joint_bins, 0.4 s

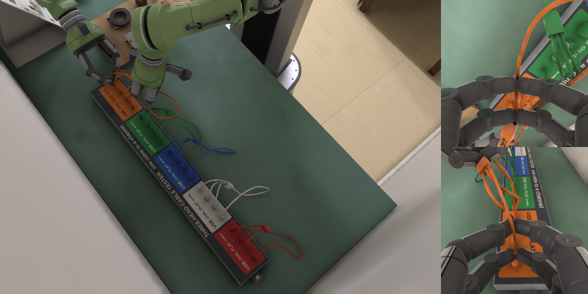R joints 11 9 43 29 93 -101 24, 599 -72 76, 20 86 -48, 97 -22 0, 0, tips 18 -4 146, 18 5 146, -18 8 146, -18 -6 146. L joints -14 13 43 55 139 133 -12, 575 40 116, 5 -15 -99, 94 35 0, 0, tips 18 9 132, 18 -5 132, -18 -6 132, -18 7 132. Torso joints 735. Base. Camera 885 431 980, -32 -17 -93, -61 79 6

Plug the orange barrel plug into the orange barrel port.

128 129 125 127 127 130 125 0 128 128 128 128 128 128 128 128 128 128 128 128 128 128 128 128 128 128 128 0 128 128 128 128 128 128 128 128 128 128 128 128 128 128 128 128
